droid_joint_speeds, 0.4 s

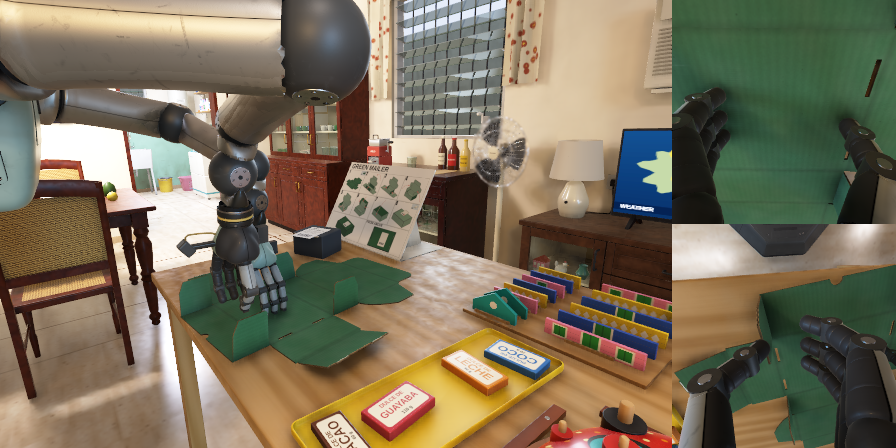R joints 87 39 -104 127 -70 -11 85, 375 -111 112, 0 14 -99, -2 99 14, 29, tips 0 -23 144, 23 24 147, 0 24 147, -23 24 147. L joints 79 17 -107 90 -70 -11 76, 482 50 19, 0 -1 -100, -5 100 -1, 112, tips 0 66 145, 23 -63 147, 0 -64 146, -23 -64 147. Torso joints 768. Base. Camera 151 -751 411, 55 80 -25, 82 -58 -4

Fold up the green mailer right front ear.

[0.19, -0.30, -0.24, 0.07, -0.13, 0.01, 0.40, 0.73, 0.000, 0.000, 0.000, 0.000, 0.003, 0.000, 0.000, 0.000, 0.000, 0.000, 0.000, 0.000, 0.00, 0.00, 0.00, 0.00, 0.01, 0.01, -0.04, 0.23, 0.000, 0.003, 0.000, 0.000, -0.002, 0.000, 0.000, 0.000, 0.000, 0.000, 0.000, 0.000, -0.001, 0.000, 0.000, 0.000]
